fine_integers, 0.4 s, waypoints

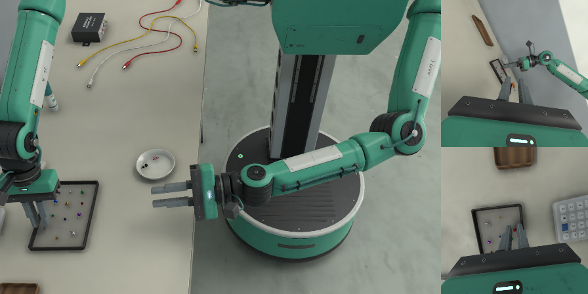R 588 -671 36, 24 2 -97, 9 -100 0, 13. L 565 -412 96, 16 -99 0, -58 -9 81, 18. Camera 1078 -270 830, -67 -1 -75, -2 100 0
58753,-67060,3563,-31050,-1457,-3762,1254,56457,-41165,9649,15592,-3661,6140,1751

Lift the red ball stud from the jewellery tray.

58631,-66649,2842,-31043,-1321,-3883,1254,56447,-41163,9662,15589,-3657,6146,1751
